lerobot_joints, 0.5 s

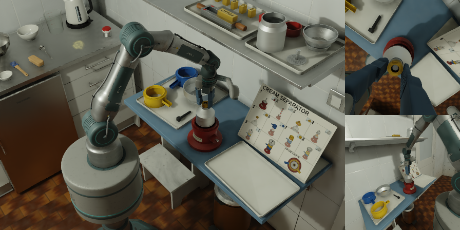R joints 1 25 104 0 50 143, 559 -5 244, 2 0 -100, 59 -81 1, 35. Torso joints 268. Base. Camera -201 -1200 1449, 32 67 -67, 89 -46 -4
{"j1.pos": 0.6, "j2.pos": 24.6, "j3.pos": 104.1, "j4.pos": 0.2, "j5.pos": 50.3, "j6.pos": 143.1, "grip.pos": 39, "t1.pos": 268.2, "forward.pos": 0.0, "left.pos": 0.0, "turn_left.pos": 0.0}

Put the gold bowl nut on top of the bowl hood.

{"j1.pos": 0.8, "j2.pos": 24.5, "j3.pos": 104.5, "j4.pos": 0.2, "j5.pos": 50.6, "j6.pos": 164.8, "grip.pos": 29, "t1.pos": 268.1, "forward.pos": 0.2, "left.pos": -0.1, "turn_left.pos": 0.0}
